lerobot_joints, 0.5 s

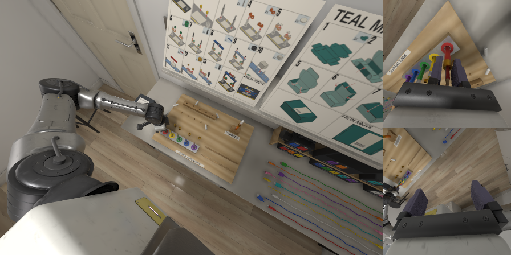R joints 114 73 -72 130 -55 115 -90, 300 -330 596, 0 0 -100, -39 -92 0, 94. L joints 37 69 -77 124 53 -71 -164, 318 327 126, 0 0 -100, 68 73 0, 22. Torso joints 550. Base. Head 37 69. Camera 205 34 814, 29 22 -93, 60 -80 0
{"right_j1.pos": 114.4, "right_j2.pos": 72.8, "right_j3.pos": -71.9, "right_j4.pos": 130.3, "right_j5.pos": -55.1, "right_j6.pos": 115.2, "right_j7.pos": -90.2, "right_grip.pos": 100, "left_j1.pos": 37.2, "left_j2.pos": 69.1, "left_j3.pos": -77.1, "left_j4.pos": 124.3, "left_j5.pos": 53.1, "left_j6.pos": -71.0, "left_j7.pos": -163.6, "left_grip.pos": 24, "t1.pos": 550.4, "forward.pos": 0.0, "left.pos": 0.0, "turn_left.pos": 0.0, "pan.pos": 37.0, "tilt.pos": 68.8}

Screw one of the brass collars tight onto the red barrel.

{"right_j1.pos": 114.4, "right_j2.pos": 72.8, "right_j3.pos": -71.9, "right_j4.pos": 130.3, "right_j5.pos": -55.1, "right_j6.pos": 115.2, "right_j7.pos": -90.2, "right_grip.pos": 100, "left_j1.pos": 35.1, "left_j2.pos": 69.0, "left_j3.pos": -74.7, "left_j4.pos": 124.4, "left_j5.pos": 52.9, "left_j6.pos": -71.5, "left_j7.pos": -146.7, "left_grip.pos": 27, "t1.pos": 550.4, "forward.pos": 0.0, "left.pos": 0.1, "turn_left.pos": 0.0, "pan.pos": 36.9, "tilt.pos": 68.8}
